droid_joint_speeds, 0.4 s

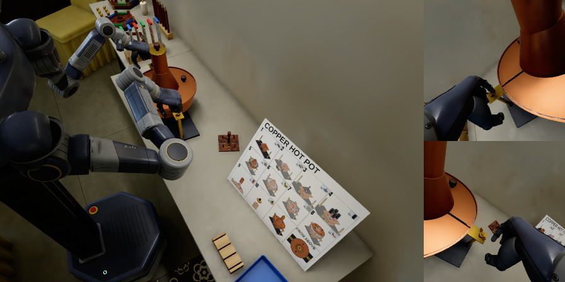R joints 9 71 -81 105 35 -102 84, 444 31 985, 1 0 -100, 100 0 1, 18, tips 15 19 124, 17 61 123, 6 43 74, -10 40 66, -21 39 59. L joints 86 38 -56 108 46 -87 -10, 432 405 952, 1 0 -100, -100 2 -1, 31, tips 15 -18 124, 16 -85 126, 6 -44 74, -10 -40 66, -21 -39 60. Torso joints 599. Base. Camera 288 -706 1741, 25 57 -79, 91 -41 -1

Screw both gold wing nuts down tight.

[0.00, 0.09, 0.05, -0.03, 0.09, 0.00, -0.03, 0.74, 0.000, 0.000, 0.000, 0.000, 0.006, 0.002, 0.000, 0.000, 0.000, 0.000, 0.000, 0.000, 0.000, 0.000, 0.000, 0.00, 0.00, 0.00, 0.01, 0.00, 0.00, 0.00, 0.84, 0.000, 0.000, 0.000, 0.001, 0.018, -0.005, 0.000, 0.000, 0.000, 0.000, 0.000, 0.000, 0.000, 0.000, 0.000, 0.000, 0.000, 0.000, 0.000]
